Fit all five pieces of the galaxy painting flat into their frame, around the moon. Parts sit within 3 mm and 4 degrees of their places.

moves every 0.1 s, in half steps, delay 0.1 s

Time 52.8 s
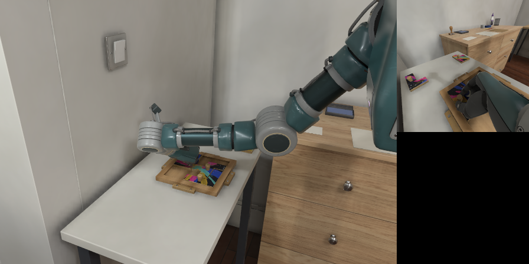C525 R492626477491578562598497517006t516531624i516561625m507545562r490543556l478542551e549579423

R501466494i499506500r500498504l501497503
R504450493500498500500t499497500m500499507l501497506
R511450497500484500500m499500506r500499507l500499503e534518505
R521460505500470500500m500500503l500500502
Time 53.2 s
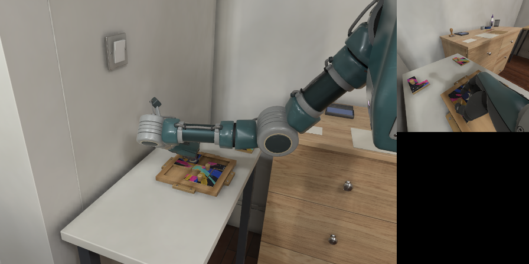C525 R492618476490578562598497519013t515527624i515567625m507544567r490541560l478539555e553581424

R530472514504462501500m500500502r500500504l501500502
R534480519505462503500m500500502r500500502l501500502e585528524
R536488522505462503500e587528506
R535492523507462504500m500500502r500500501l500500502e588526496
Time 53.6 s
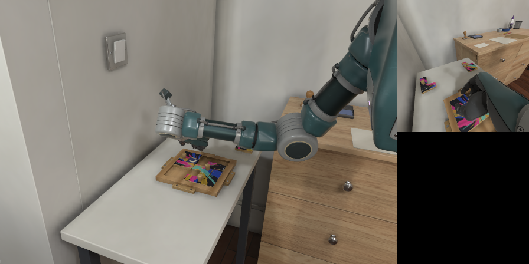C525 R497613479473577558590498544014t515527624i515568625m507544570r490540565l479539557e571587427

R535496523509462506500m500500502e593518507
R537498526509462506500m500500502l500500502
R537498526509462506500m500500502
R537500526506462508500
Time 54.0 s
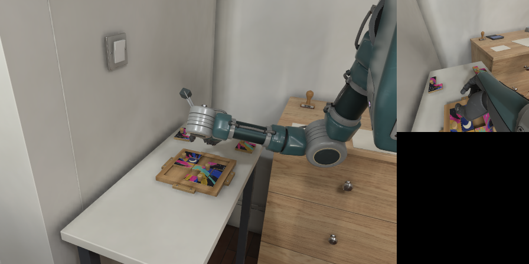C525 R504613484455573552574497567014t515527624i515568625m507544573r490540566l479539559e591589431

R537500524506462510500
R537498526506462510500
R535498525506462508500e597456547
R535498525504462507500
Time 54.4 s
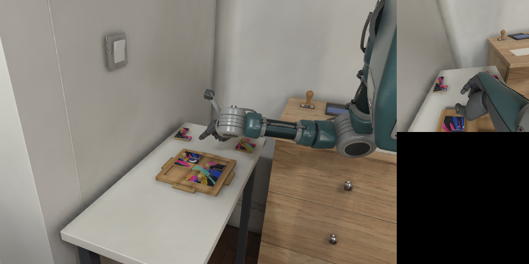C525 R511613489438568540553498585014t515527624i515568625m507544574r490540566l479539560e612583439

R534498527502460507500
R534496527501460504500
R534496527501460502500e572422551
R534496527501462502500e561416553
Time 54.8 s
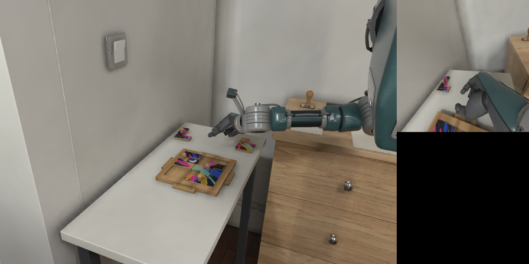C525 R517613494427565522527498596014t515527624i515568625m507544574r490540566l479539560e628569448

R534498527500462500500
R532498527499460498500
R530496526499460496500
R530496526500460494500
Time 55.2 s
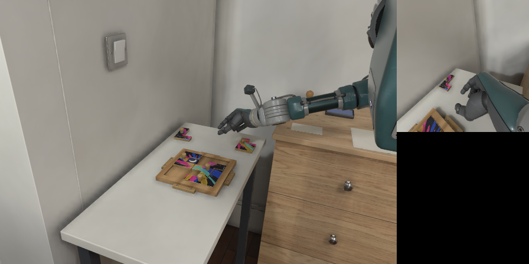C525 R524613500425566500499498600014t515527624i515568625m507544574r490540566l479539560e637551458

R529496526502462490500
R529496526502462490500
R529496526503462488500
R529496526505462489500
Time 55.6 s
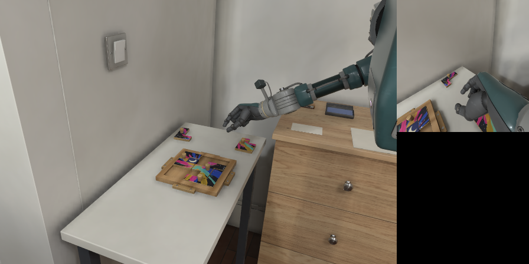C525 R531613505432570481471499596014t515527624i515568625m507544574r490540566l479539560e637536466

R527496523505462489500
R528498521505464489500
R528498521507464489500
R527498523509462490500
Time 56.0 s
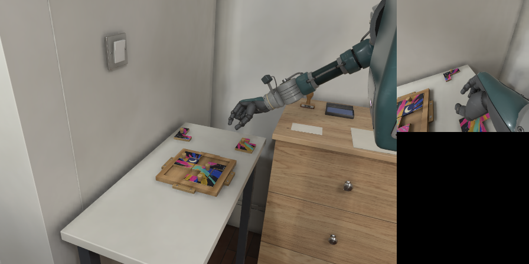C525 R537613510445577467447499585014t515527624i515568625m507544574r490540566l479539560e633528471

R529498522509462490500e481498510
R528498521508462492500
R529506518506462493500
R524512512505462495500
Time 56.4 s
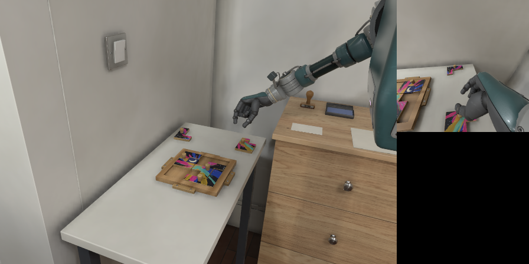C525 R543613515461582458426499567014t515527624i515568625m507544574r490540566l479539560e629529473

R516524502505462495500
R506530491505466497500
R498532483502476499500
R495528480502486499500
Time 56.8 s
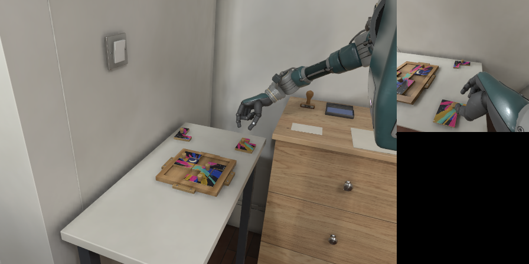C525 R547619516475584453411499546014t515527624i515568625m507544574r490540566l479539560e623539472

R495516486
R500504494500498500500
hold
hold
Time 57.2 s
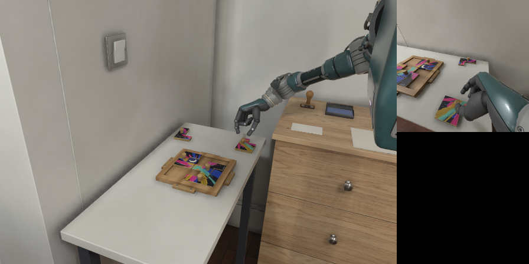C525 R546622514477585452409500542014t515527624i515568625m507544574r490540566l479539560e622541472

hold
R499506489
R498516483t500502500i500497500
R500524484t500504500i500496500
